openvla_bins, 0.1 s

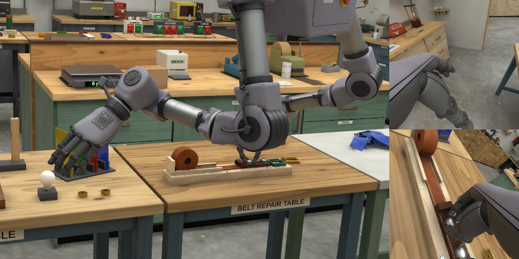R 188 102 2076, -5 96 27, -91 -15 39, 16, tips 16 31 124, 22 62 126, 5 61 125, -12 43 56, -28 40 51. L -280 62 1386, -48 76 43, 44 -21 87, 96, tips 15 12 123, 26 -105 124, 5 -106 125, -16 -106 122, -40 -102 103. Base. Camera 682, 6 -96 -26

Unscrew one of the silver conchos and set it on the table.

128 128 128 130 91 118 4 128 128 128 128 128 128 128 128 128 128 128 128 128 128 128 128 128 128 128 128 128 255 128 128 128 128 128 128 128 128 128 128 128 128 128 128 128 128 128 128
